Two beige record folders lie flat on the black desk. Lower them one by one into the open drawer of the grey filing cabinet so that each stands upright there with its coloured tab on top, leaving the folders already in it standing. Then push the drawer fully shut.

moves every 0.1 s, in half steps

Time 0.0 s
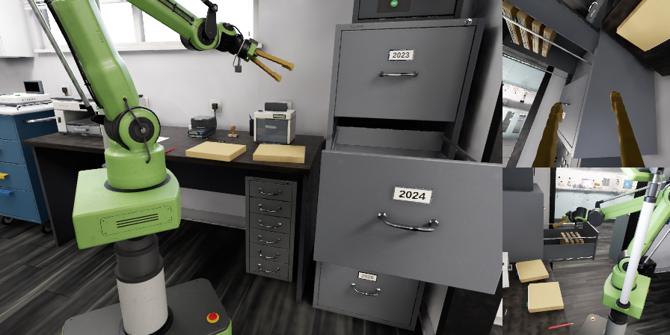C519 R531507542588547508471539587096e372424448

R498498498
R496498501502502502500
R495502505509506506500
R494510511519512514500
R491516516527520521500
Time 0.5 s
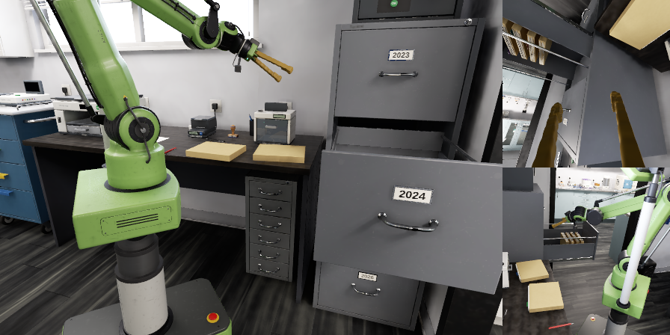C519 R531509543584553508474527593096e373424449

R490522521534526527500
R487526525542530534500
R488528529544532535500
R486528530545534537500
R488528529543536538500
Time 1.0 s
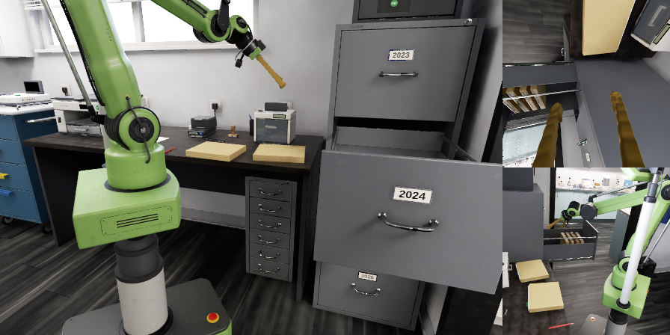C519 R528517551566574510503483599096e379421455

R488528529541536538500
R486530532541534540500
R486528532541534540500
R486528530539534541500
R486528532538534543500
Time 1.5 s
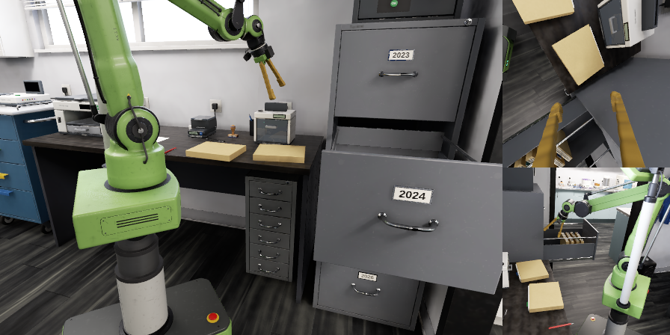C519 R525526560540588524547458578096e387419463

R486528532538534545500
R486528532536534545500
R487526534535532548500
R487526534535530548500
R486526532532528544500
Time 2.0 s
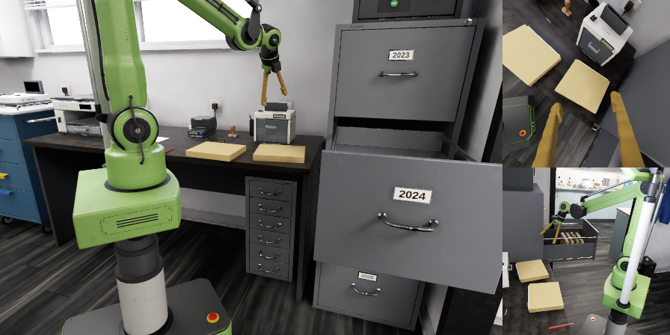C519 R522535570512588547584466542096e399418473

R487522527527524541500
R490516521521518532500
R495508513515512521500
R495502507506506511500
hold
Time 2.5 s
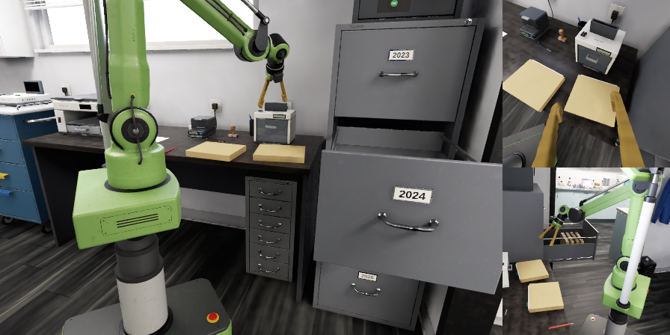C519 R521538574501581558594481527096e408418478

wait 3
R496496499
hold
hold
R498496498
R498500498
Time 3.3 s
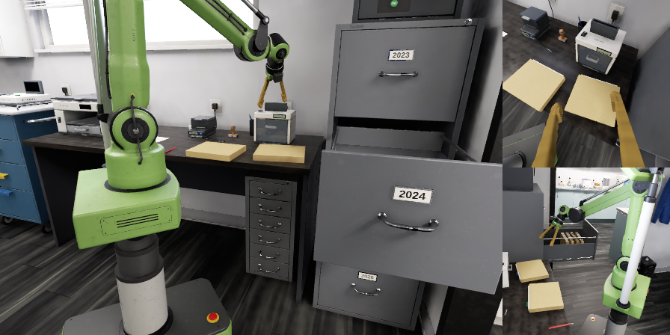C519 R520538574500582558594481527096e407418477

R498510498e541516520
R498522498e539530520
R498532498e539542520
R498542498e543546521
R500552500e548546524
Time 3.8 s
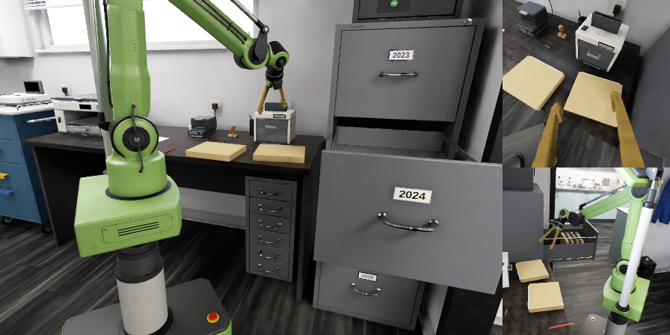C519 R520546574500582558594481527096e408425478

R498546498e546544523
R498538498e539544520
R498534498e539544518
R498538500e539544520
R498538498e539544520
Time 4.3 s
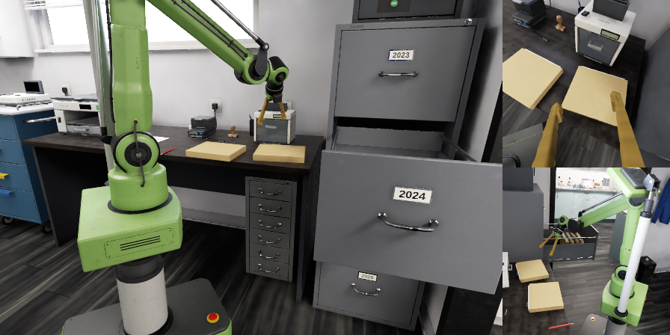C519 R520559574500582558594481527096e409437478

R498538498e539544520
R498536498e539544520
R498536500e537544519
R498536498e539544520
R500538498e539544520
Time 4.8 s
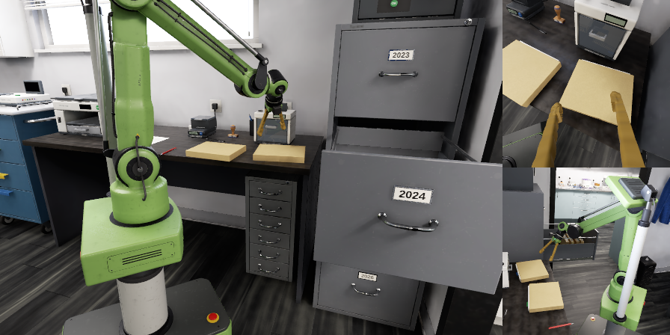C519 R520570574500582558594481527096e409448478

R498538498e539544520
R498536500e537544519
R498530500e532544518
R500518498e530536516
R498506498
